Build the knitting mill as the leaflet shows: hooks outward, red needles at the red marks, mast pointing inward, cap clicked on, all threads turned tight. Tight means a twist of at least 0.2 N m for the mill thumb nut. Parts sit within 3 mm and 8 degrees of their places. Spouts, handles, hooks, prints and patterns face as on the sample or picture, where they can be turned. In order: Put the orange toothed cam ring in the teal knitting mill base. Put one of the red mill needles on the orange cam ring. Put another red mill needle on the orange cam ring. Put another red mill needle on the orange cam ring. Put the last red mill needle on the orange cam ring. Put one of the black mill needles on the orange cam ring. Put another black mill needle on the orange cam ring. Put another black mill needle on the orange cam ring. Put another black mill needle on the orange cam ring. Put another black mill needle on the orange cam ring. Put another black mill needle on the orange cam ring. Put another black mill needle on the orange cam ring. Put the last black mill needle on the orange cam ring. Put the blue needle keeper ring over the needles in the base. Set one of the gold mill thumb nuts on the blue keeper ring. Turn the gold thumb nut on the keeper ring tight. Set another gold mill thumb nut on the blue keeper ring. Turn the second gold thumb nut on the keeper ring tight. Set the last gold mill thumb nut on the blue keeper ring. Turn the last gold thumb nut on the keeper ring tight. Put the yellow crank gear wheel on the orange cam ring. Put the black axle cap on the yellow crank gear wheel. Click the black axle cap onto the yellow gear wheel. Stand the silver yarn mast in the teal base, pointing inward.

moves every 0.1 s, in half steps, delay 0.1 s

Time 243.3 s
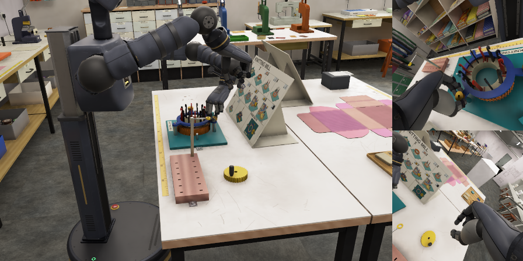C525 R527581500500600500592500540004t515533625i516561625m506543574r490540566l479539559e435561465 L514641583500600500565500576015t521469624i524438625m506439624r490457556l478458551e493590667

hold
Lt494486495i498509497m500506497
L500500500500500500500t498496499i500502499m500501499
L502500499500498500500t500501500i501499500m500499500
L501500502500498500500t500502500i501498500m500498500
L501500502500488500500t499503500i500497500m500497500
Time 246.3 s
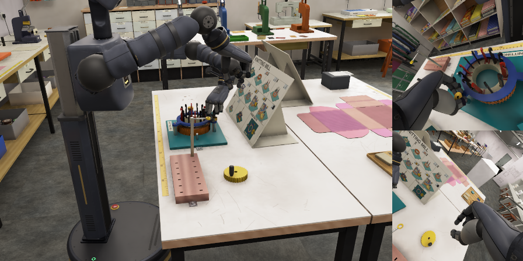C525 R527581500500600500592500540004t515533625i516561625m506543574r490540566l479539559e435560465 L513641583499600500563501577010t525465623i524441624m506438624r490459557l478459552e493589669

L508498497501504497500
hold
Lr499498499
hold
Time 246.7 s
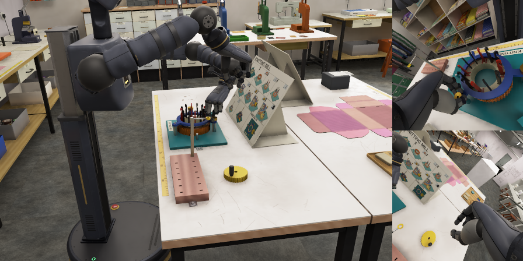C525 R527581500500600500592500540004t515533625i516561625m506543574r490540566l479539559e435560465 L513641583499600499566501575007t526462622i524441625m506438624r490458556l478458551e493589667

Lt495483493
Lt494490496i498504498m500506497r500501502l500501501
Lt492505501i499496500m500498500r500501504l501501503
Lt488514503i500490501m500492501r500503507l501503506
Lt487515502i501490501m500492501r500502507l501502507
Lt488514502r500501505
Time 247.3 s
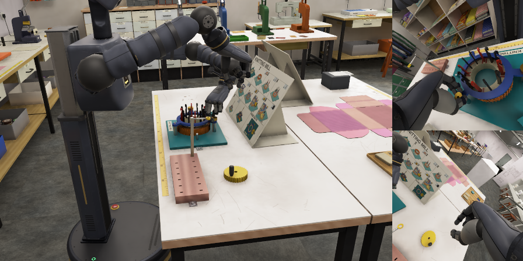C525 R527581500500600500592500540004t515533625i516561625m506543574r490540566l479539559e435560465 L513641583499600499566501575015t526466623i523436625m506435625r490459560l479460554e493589667

Lt495506500i500498500l500500502
Lt499500500r500500502l500500501
Lr500500501
Lt501498500
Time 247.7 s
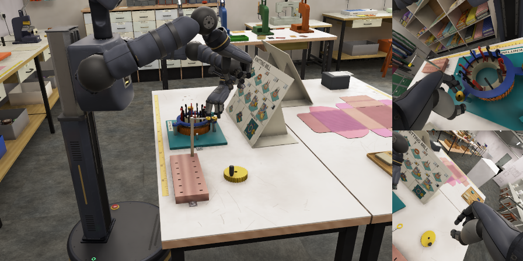C525 R527581500500600500592500540004t515533625i516561625m506543574r490540566l479539559e435560465 L514641583500600500566500575033t514478625i524430625m506430625r490460565l479461559e493589666

L500498500
L500484500
L499464503500498500500e500476507
L504432514500494500500e499456517
